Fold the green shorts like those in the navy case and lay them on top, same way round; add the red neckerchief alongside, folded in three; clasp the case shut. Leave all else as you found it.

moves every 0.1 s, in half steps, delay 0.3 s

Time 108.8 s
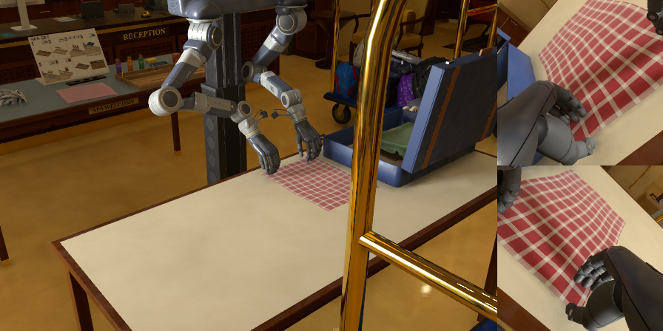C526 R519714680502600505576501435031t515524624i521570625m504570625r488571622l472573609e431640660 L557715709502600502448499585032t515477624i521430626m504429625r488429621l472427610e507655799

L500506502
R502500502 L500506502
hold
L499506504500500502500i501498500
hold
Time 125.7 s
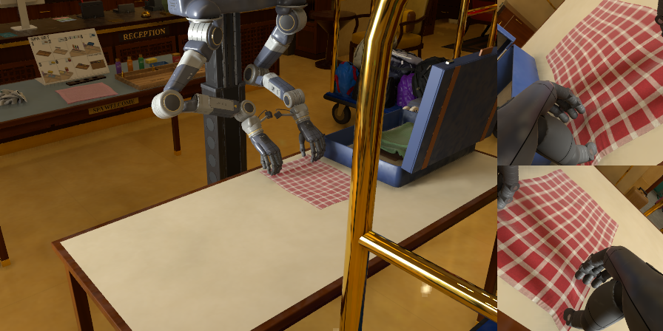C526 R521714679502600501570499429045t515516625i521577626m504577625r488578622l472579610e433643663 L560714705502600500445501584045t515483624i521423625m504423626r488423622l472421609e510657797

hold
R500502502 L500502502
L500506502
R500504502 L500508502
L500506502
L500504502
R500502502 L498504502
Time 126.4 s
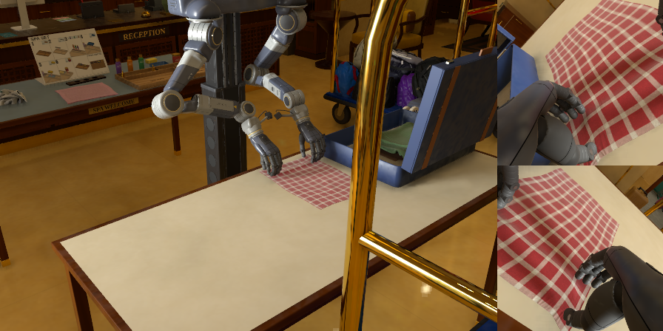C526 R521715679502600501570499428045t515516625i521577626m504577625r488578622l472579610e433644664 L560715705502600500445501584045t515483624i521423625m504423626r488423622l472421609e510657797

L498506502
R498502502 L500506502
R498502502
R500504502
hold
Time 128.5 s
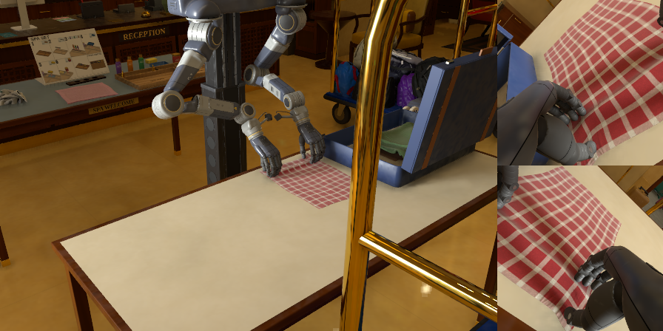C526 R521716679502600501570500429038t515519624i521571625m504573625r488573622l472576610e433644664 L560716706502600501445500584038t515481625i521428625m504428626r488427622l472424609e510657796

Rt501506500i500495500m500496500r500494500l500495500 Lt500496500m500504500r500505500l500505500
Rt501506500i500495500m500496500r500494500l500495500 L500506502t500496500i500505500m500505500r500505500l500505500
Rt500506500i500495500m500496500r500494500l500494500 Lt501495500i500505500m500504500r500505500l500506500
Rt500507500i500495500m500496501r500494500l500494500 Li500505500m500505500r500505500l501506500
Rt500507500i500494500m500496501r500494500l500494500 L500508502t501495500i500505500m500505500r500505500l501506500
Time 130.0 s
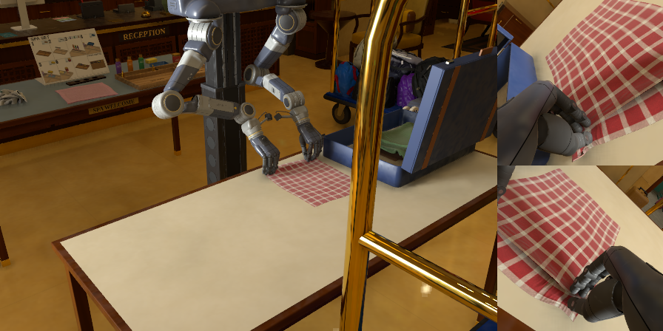C526 R521716679502600501570499429004t515532625i521550625m504553626r488547621l472550609e433644664 L560716705502600500445501584002t514467626i521449626m504450626r488452622l472450610e510657797

Rt506544477i498478489m501489493 Lt506457476i497521489m501514493
Lm501514493
Rt505537479 L499506504
hold
Ri497476488 Lt506459477m501515493
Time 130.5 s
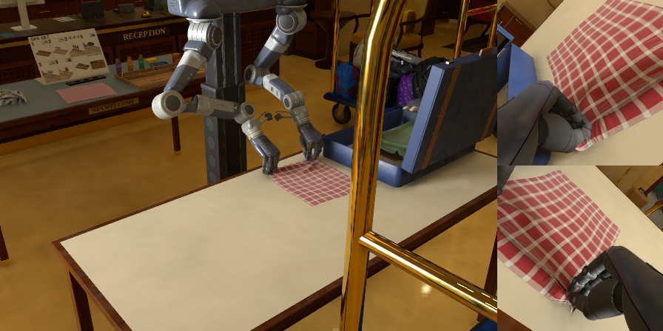C526 R521716679503600501570499429000t515540624i524550626m504549625r488547621l472549609e433644664 L560716705502600500445501584000t515461625i521455624m504450626r488453622l472451610e510657797

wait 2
Li497519489m501515492
L499506504
R498504500
L501506504
R498506500
hold
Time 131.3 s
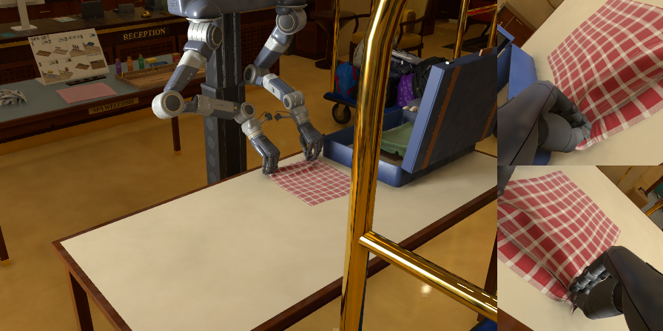C526 R521716679503600501570499429000t515541623i522551626m504550625r488547621l472549609e433644664 L560716705502600500445501584000t514460624i521455624m503450626r488453622l472451610e510657797

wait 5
R498500498500500502500 L501502504502498502500
R500494498 L503494504
R501486496503502504500 L504486501505500503500
R501476496505502505500 L504478497505500503500
R502474498505500505500 L503474495505500503500
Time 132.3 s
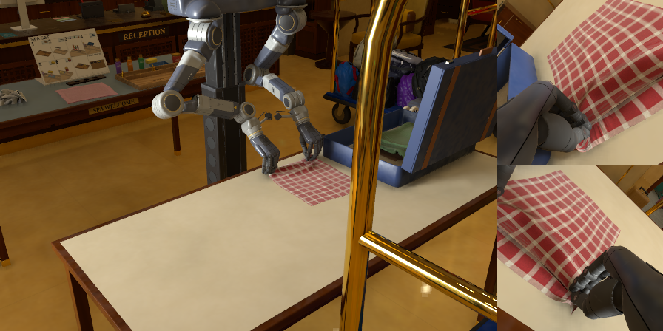C526 R521715679502600502570500429000t515541623i522551626m504550625r488547621l472549609e433644664 L560715705502600501445500583000t514459624i521454624m502449626r488453622l472451610e510657796

R501474496505500503500 L503474493507500503500
R503476491507500505500 L504476491509500504500
R504478489507500507500 L508478490510500508500
R506478489510500508500 L510478486510502508500
R508480488510502508500 L512480486509502506500
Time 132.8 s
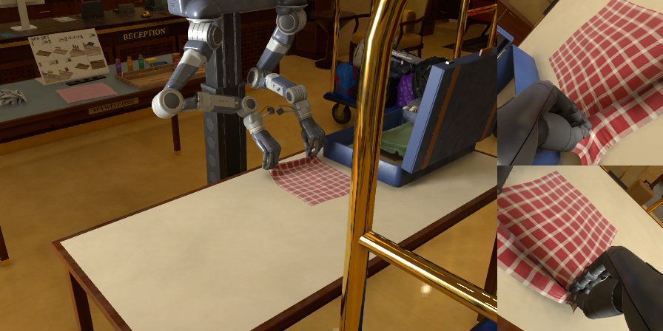C526 R521709677498600507569506428000t515541623i522552626m504550625r488547621l472549609e433642662 L561709704499600506445494583000t513458624i521454624m502449627r488453622l472451610e514660794

R510484486507502507500 L509484484509500506500
R510486486507500507500 L509486484509500506500
R508488488507500505500 L510488488507500505500
R504490491505500503500 L509492492505500503500
R501494496502500502500
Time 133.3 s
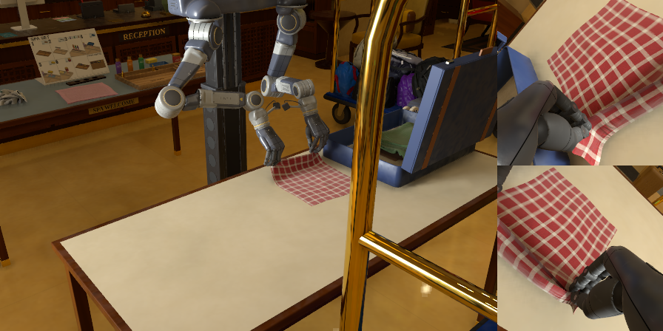C526 R523704673491598515568517428000t515541623i522552626m504550625r488547621l472549609e436640658 L563704700492598516446483583000t513458624i521454624m502449627r488453622l472451610e528666786

hold
hold
hold
hold
hold
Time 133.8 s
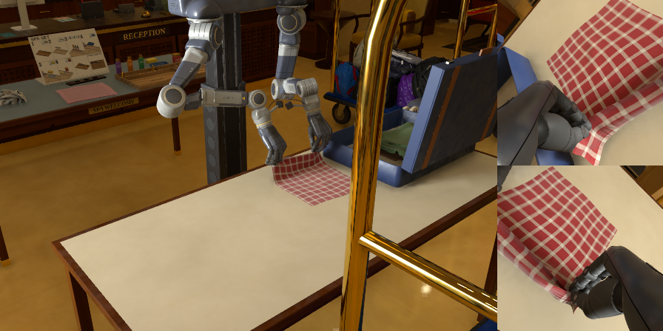C526 R524702672489598519567521429000t515542623i522552626m504550625r488547621l472549609e437638656 L564703698490598519447479582000t513458624i521454624m502449627r488453622l472451610e538669783

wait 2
R504500497503500504500 L503498495503500504500
R506502491507500507500 L506500489507500507500
R513502483510502510500 L513502483512502508500
R517502479512502512500 L517502479516502511500
R517502479515500514500 L518502476519500513500e617482449
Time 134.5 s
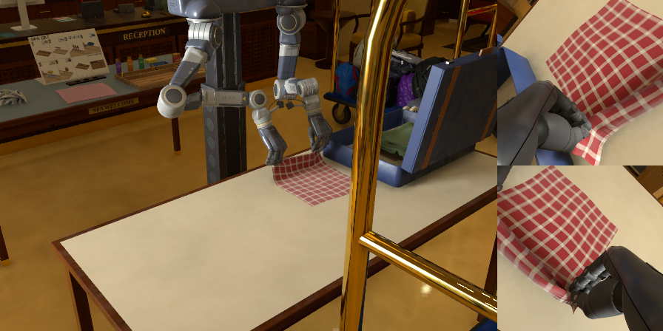C526 R525703671488597520567523429000t515542623i522552626m504550625r488547621l472549609e438638656 L564703697489597520447477582000t513458624i521454624m502449627r488453622l472451610e541669782

R515504479517502515500 L516502477518500511500e592476447
R513506479517502515500 L514502477516500511500e566474448
R513506481515502514500 L512504477517500513500
R513510481515502514500 L513510479517500513500
R513514481515500514500 L513514479516500511500
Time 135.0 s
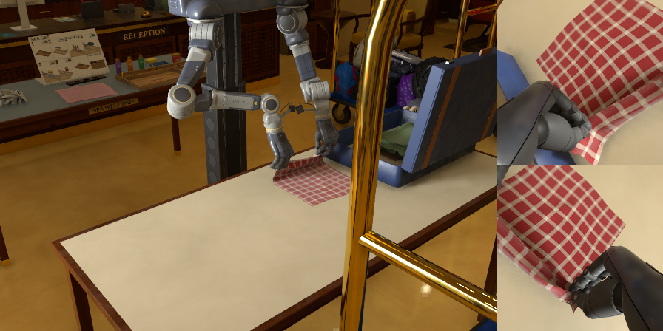C526 R529704665476591534561542433000t515542623i522552626m504550625r488547621l472549609e446637652 L568704691480591536451459577000t513458624i521454624m502449627r488453622l472451610e569666770

R513518481515500514500 L513516481516500511500
R511518484515502514500 L511518484516500511500
R508516488510502510500 L508516488512500508500
R505510493507500507500 L505512493507500505500
R500504500 L504506497504500501500
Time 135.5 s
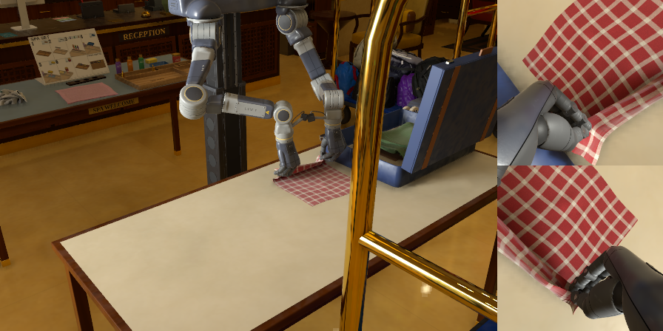C526 R532707660465581548554559440000t515542623i522552626m504551625r488547621l472549609e456636649 L572707686469580551457441568000t513458624i521454624m502449627r488453622l472451610e579659757

hold
R498500502
hold
Rt506534480i497475488r500501501 Lt507463479i497520489m503515492
R500500500500502500500t504522489i498486494m500497497r499508502l498506501 Lt505476488i499508495m502506495r499493501l499494501
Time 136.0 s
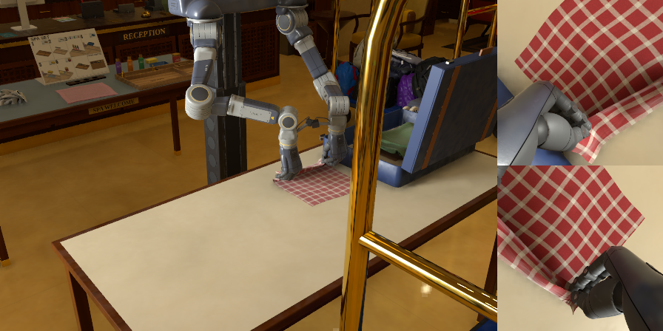C526 R533709659462577552551564443000t515542623i522552626m504551625r488547621l472549609e461637649 L573709684467576556459435565000t513458624i521454624m502449627r488453622l472451610e581656751

Rt501495499i499509500m500512500r499517502l498516501 L500498502498498500500t502501498i501486502m501488500r499479502l497482501
R500498498500502500500t500476502i499521500m500524501r499526500l500528500 L500498502498498502500t501523501i500477501m501480499r499470501l500472500
R500496498502502500500t500471502i499521499m501521500r501519500 L502498502498498502500t501531502i500478501m501477499r501481499
R500496498502504498500i500517499m500516500r501509498e499494496 L502496502t500522501i499482500r501492498
R500498498t500492500i500507499m500506500r501506499l501505499 L502496500500496500500r501497498l501496499
R500498498500502498500t500499500 Ll501498499
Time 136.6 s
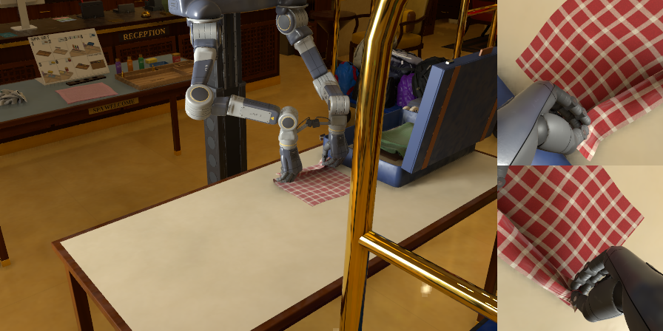C526 R533709658462576552550564442010t515536623i521561626m504563625r487564623l470565611e461637649 L573709684466577555459436565007t515462623i522441626m503438626r487433624l470433611e581656752

R500498498502504500500 L500498502498498502500r500498500
R500496498502504500500 L502498502498498502500
R500496500502502498500 L502498502498496500500
R502498500502502498500 L502498500
R502498498502504498500 L502498502500498502500
